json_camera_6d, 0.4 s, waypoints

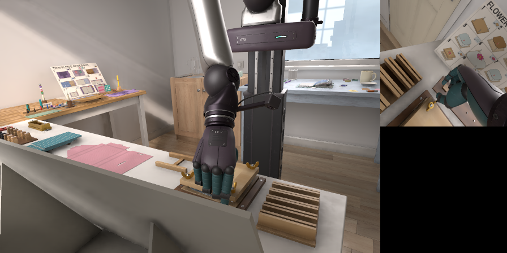R 69 138 454, 6 94 32, -23 33 -92, 13, tips 17 28 123, 15 70 125, 6 43 74, -10 40 66, -21 39 60. Base. Camera 331, -6 -95 -31
{"arm": {"position": [0.069, 0.138, 0.454], "rotation": [0.972, 0.014, -0.236, -0.227, 0.327, -0.917], "gripper": 0.013, "thumb": [0.017, 0.028, 0.123], "index": [0.015, 0.070, 0.125], "middle": [0.006, 0.043, 0.074], "ring": [-0.010, 0.040, 0.066], "little": [-0.021, 0.039, 0.060]}, "base": [0.000, 0.000, 0.000]}

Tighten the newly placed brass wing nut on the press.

{"arm": {"position": [0.068, 0.127, 0.484], "rotation": [0.992, -0.031, -0.123, -0.107, 0.320, -0.941], "gripper": 0.017, "thumb": [0.015, 0.025, 0.124], "index": [0.015, 0.069, 0.125], "middle": [0.006, 0.043, 0.074], "ring": [-0.010, 0.040, 0.066], "little": [-0.021, 0.039, 0.059]}, "base": [0.000, 0.000, 0.000]}
